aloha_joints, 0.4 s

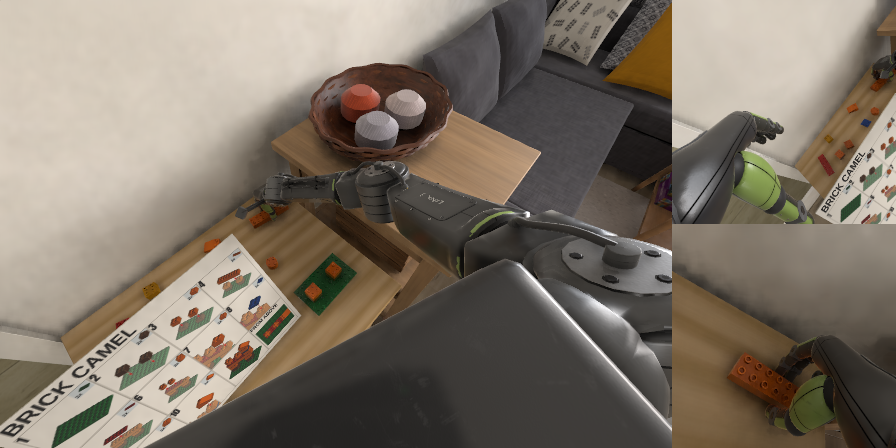R joints 59 7 -95 42 42 -32 52, 616 -48 719, 0 0 -100, 98 21 0, 34, tips 15 21 124, 24 70 125, 6 70 126, -10 40 66, -22 39 60. L joints 60 115 -16 139 112 -78 38, 267 334 1215, 0 0 -100, -100 0 0, 96, tips 15 12 123, 21 -106 124, 4 -106 125, -13 -107 122, -28 -104 102. Torso joints 470. Base. Head -26 58. Camera 84 -28 1424, 48 -23 -85, -44 -90 0
[1.042, 2.009, -0.287, 2.420, 1.946, -1.364, 0.661, 1.00, 0.015, 0.012, 0.123, 0.021, -0.106, 0.124, 0.004, -0.106, 0.125, -0.013, -0.107, 0.122, -0.028, -0.104, 0.102, 1.022, 0.118, -1.663, 0.725, 0.727, -0.557, 0.908, 0.36, 0.015, 0.021, 0.124, 0.024, 0.070, 0.125, 0.006, 0.070, 0.126, -0.010, 0.040, 0.066, -0.022, 0.039, 0.060, 0.470, 0.000, 0.000, 0.000, -0.452, 1.009]

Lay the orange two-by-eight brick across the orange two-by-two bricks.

[1.042, 2.009, -0.287, 2.420, 1.946, -1.363, 0.661, 1.00, 0.015, 0.012, 0.123, 0.021, -0.106, 0.124, 0.004, -0.106, 0.125, -0.013, -0.107, 0.122, -0.028, -0.104, 0.102, 1.022, 0.115, -1.663, 0.719, 0.729, -0.555, 0.905, 0.15, 0.015, 0.022, 0.124, 0.024, 0.064, 0.126, 0.006, 0.066, 0.126, -0.010, 0.040, 0.066, -0.021, 0.039, 0.059, 0.470, 0.000, 0.000, 0.000, -0.452, 1.009]
